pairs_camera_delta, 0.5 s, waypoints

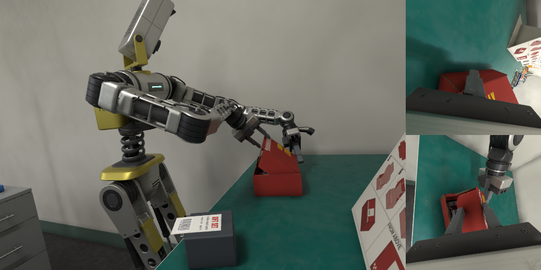R 241 23 1045, 76 55 35, 65 -69 -32, 43. L 390 100 1038, 7 81 -58, -29 -54 -79, 0. Base. Camera 379, -13 -98 -16

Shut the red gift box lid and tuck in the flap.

R: position x=-2 y=+13 z=+3 rotation rx=-0.4 ry=+0.7 rz=-1.7 grip=-1 | L: position x=+0 y=+1 z=+1 rotation rx=+0.0 ry=-0.2 rz=+0.0 grip=+1 | base forward=+0 left=+0 turn_left=+0.0
